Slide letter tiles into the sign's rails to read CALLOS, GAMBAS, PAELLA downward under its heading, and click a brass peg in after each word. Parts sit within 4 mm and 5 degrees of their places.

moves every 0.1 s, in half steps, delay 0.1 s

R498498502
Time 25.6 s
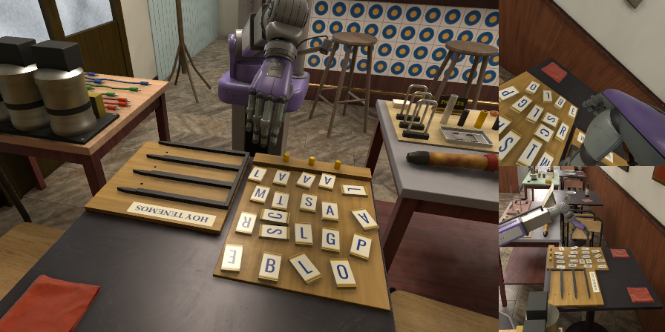C534 R516576399500600500472500404093t515490622i521603619m504605623r487605619l472601598e517534451

Rm500499500
Ri498500500m500485501r500493502l500498501
Ri496500500m500461494r500464501l501481507
Ri495500500m501442477r501442485l504457503
Rm502448466r503438464l509439482
Rm502469470r504460461l509450468
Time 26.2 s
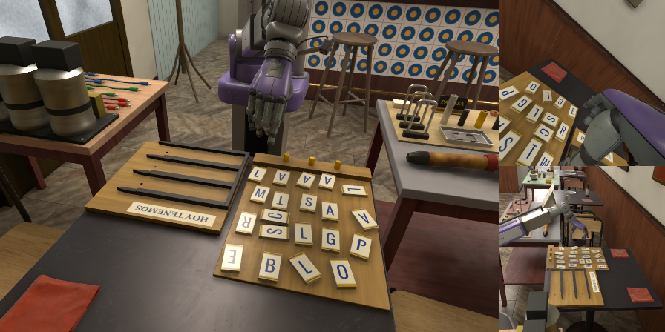C534 R516576399500600500472500404075t515490622i517603619m505557612r487560616l473572605e517534451

Ri499500500m501488483r503483471l507473470
Rm501496493r501495487l503492483
Rm500499497l502499495
Rr500499497l501499498
Rl501500498
Re502498500
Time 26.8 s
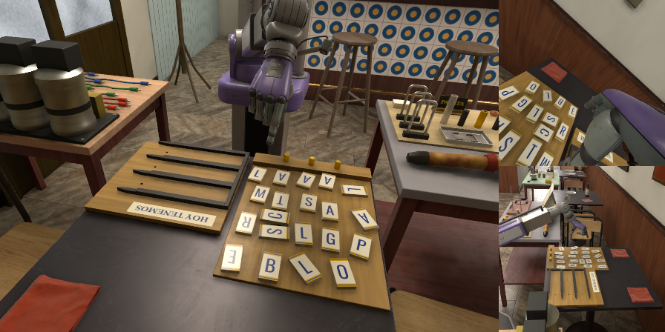C534 R516576399500600500472500404065t515490622i516603619m506536587r491531579l481532572e517534451

hold
R500500502e500498502
Re500498502
Re500494502
Re500494502
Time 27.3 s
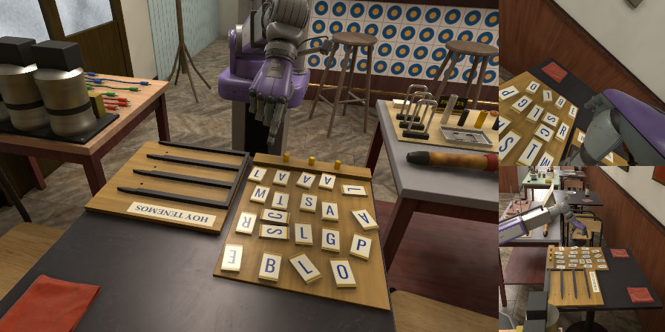C534 R516576399500600500472500404065t515490622i516603619m506537587r491531578l481532571e517534451

R497500504e498498502
Re500496502
Re500494502
Re500492502
Re500494502
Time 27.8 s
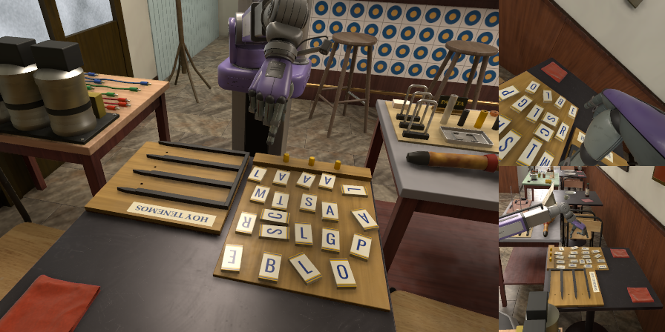C534 R516576399500600500472500404065t515490622i516603619m506537587r491531578l481532571e517532451

Re500494502
Re502492500
Re500492500
Re500492502
Re500492502
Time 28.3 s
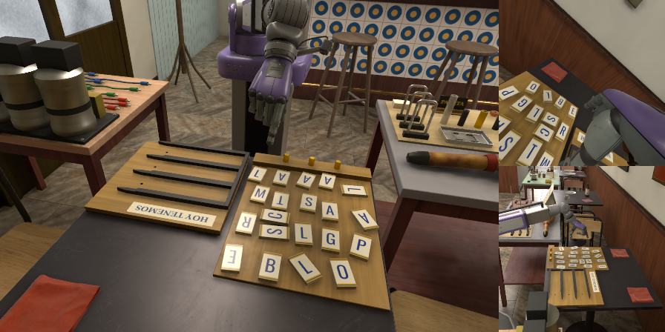C534 R516577399500600500472500404065t515490622i516603619m506537587r491531578l481532571e517530452

Re500494502
Re500494500
R498496502e500494500
Re500494500
Re500496500
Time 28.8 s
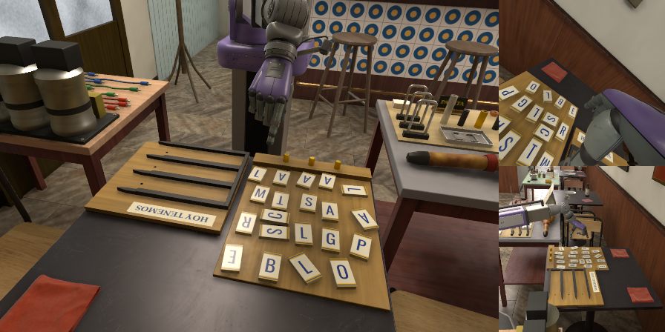C534 R516576399500600500472500404065t515490622i516603619m506537587r491531578l481532571e517529452

R500496502
hold
hold
hold
hold
B503502500
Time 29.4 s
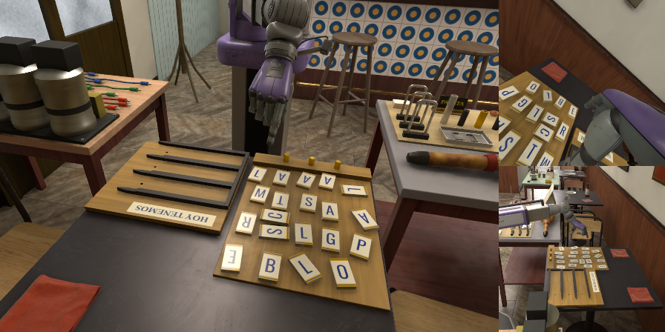C534 R516576399500600500472500404065t515490622i516603619m506537587r491531578l481532571e517528452

B512509500
B525519500
B536527500
B543532500
B545534500
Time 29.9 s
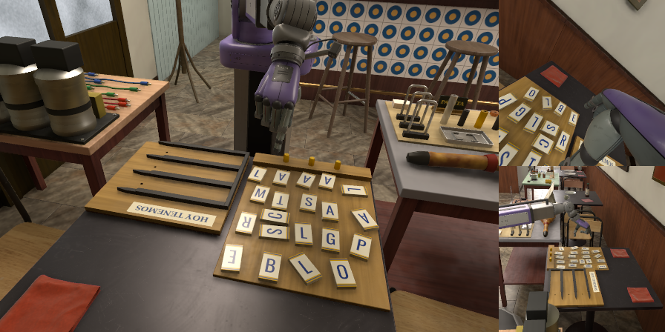C534 R520576389500600500472500404065t515490622i516603619m506537587r491531578l481532571e521528442

B542532500
B536527500
B525519500
B513510500
hold
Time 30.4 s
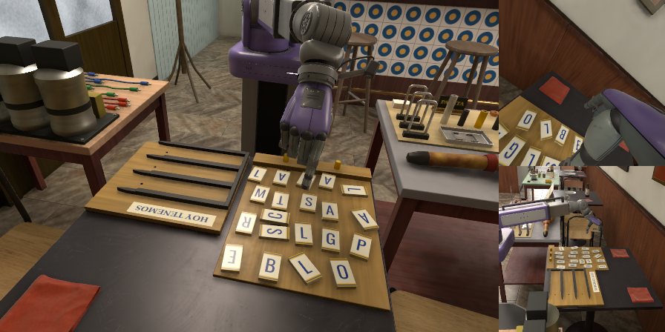C534 R529577365500600500472500404065t515490622i516603619m506537587r491531578l481532571e530528418

hold
hold
hold
hold
hold
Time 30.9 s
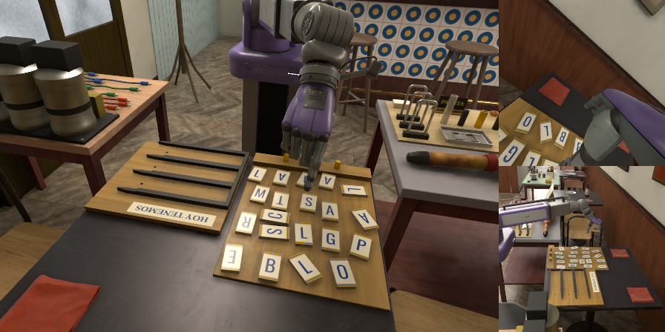C534 R529576364500600500472500404065t515490622i516603619m506537587r491531578l481532571e530528417

R492500519502498498500t500501500i500499500
R487504536507498497500t500505500i500496501
R480518559509496498500t500508500i500493502
R475536574513494497500t500510500i499491503
R472558578513494497500t500510499i499490502
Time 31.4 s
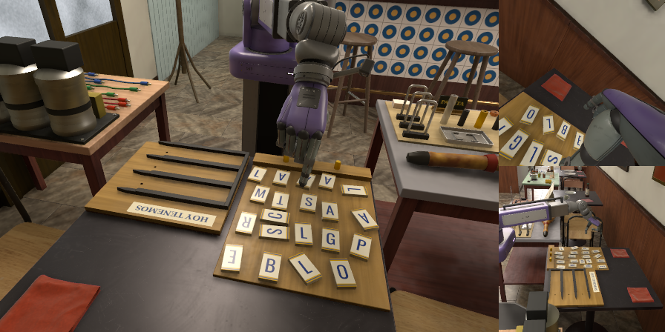C534 R527578371501600504474504404059t515494622i516600620m506537587r491531578l481532571e528529422

R473576572513496497500t500510494i499490495
R479590561511496498500t500511488i500489489
R481596551511496498500t500510487i501490484
R486600540509498498500t501510490i502490488
R488604530506498499500i501496493
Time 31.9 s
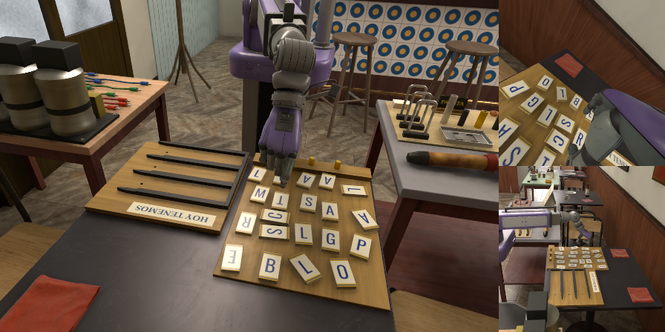C534 R521599388503599514478514403033t515511612i515583612m506537587r491531578l481532570e521544434

R492602521t501505497i501496498
R493594515502500498500t500505498i500497498r500500499
R496570509t501511497i502489497m500498497r500499496l501499497
R497546504500500500500t500501500i500499500m501500500r500500499l501500500
R500522502t500498500m500500501
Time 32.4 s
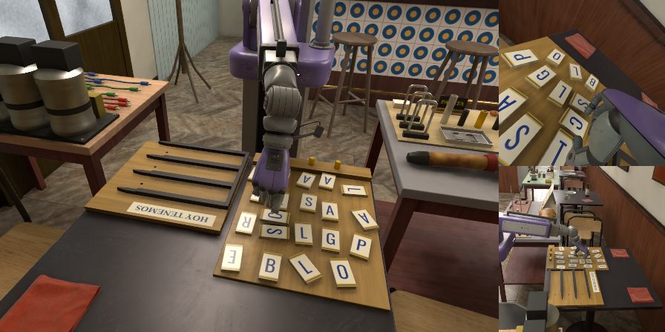C534 R519623393504598518479518404019t516522606i517574604m506536586r491531577l481532570e519563437

Rr500501502
hold
Ri500501500
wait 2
R498498502
R498496502
hold
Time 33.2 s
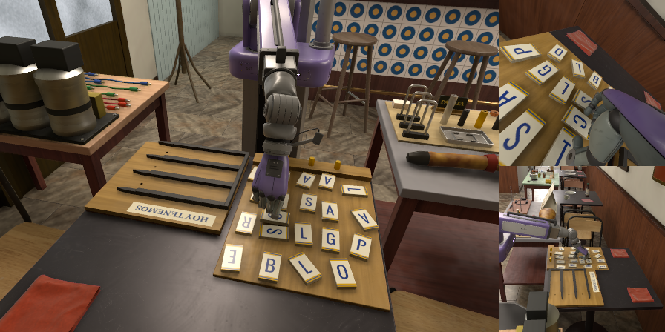C534 R519626394504598517479518404021t516520606i517576605m506536587r491532578l482532570e519566437

R498498502
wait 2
R502500513
R503504523
R503504527
R501504525
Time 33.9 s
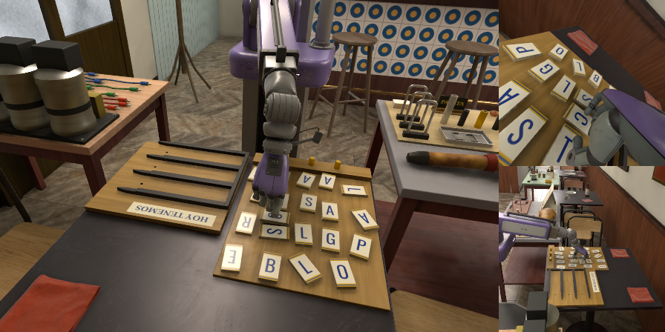C534 R520627396504598517479518404021t516520606i517576605m506536587r491532578l482532570e519566439

R501508516
R501512506
R500512502
R498510502
R498508502
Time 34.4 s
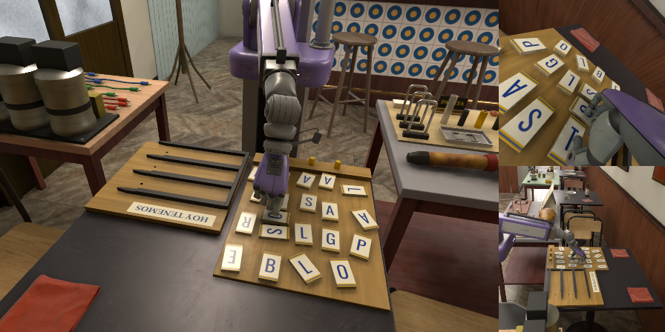C534 R520629399504598517479518404021t516520606i517576604m506536587r491532578l482532570e520568442

hold
Ri499502502
Ri499502503
R500504502
R500498502
R499494506i499503503
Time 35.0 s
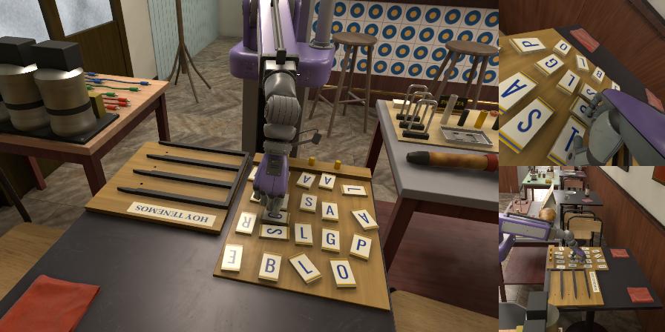C534 R520629399504599516479517404021t516520606i517575604m506536587r491532578l482532570e520568442

R507494516
R511496525
R510500520
R504504509
R500506502i500499499
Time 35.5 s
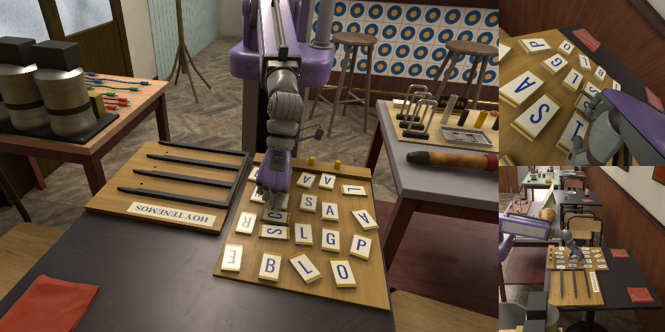C534 R522629402504598517479518404022t516520606i516578607m506536587r491532578l482532570e521567445

R498506500i500499499
R500506502i500500499
R501506506
R500506510
R500504510
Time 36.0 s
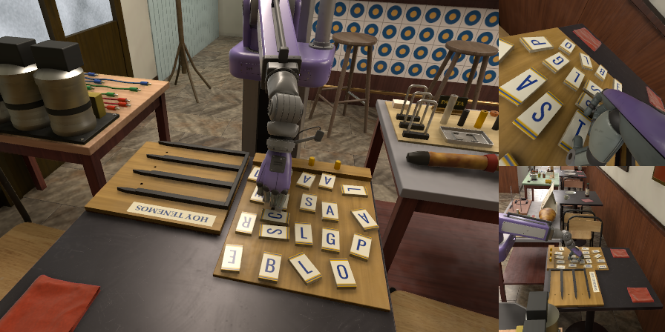C534 R522630403504598517479517404021t516520606i517575605m506536587r491532578l482532570e522568446

R500502508
hold
hold
hold
R502502502502510498500i500500501
R505502503502522498500
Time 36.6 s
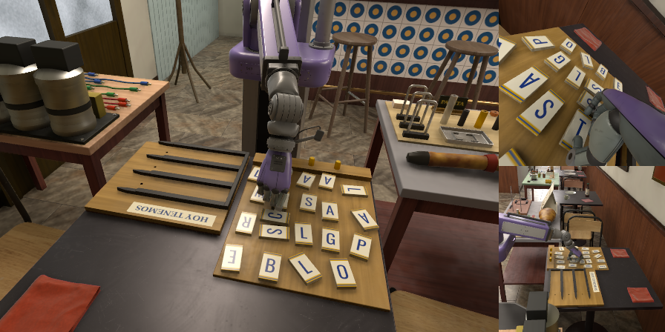C534 R523630404504598517479517404022t516520606i516577605m506536587r491532578l482532570e522569447

R507502506502532500500
R509500508502538500500
R511500508500540500500
R511500508500540500500
R509500508500538500500
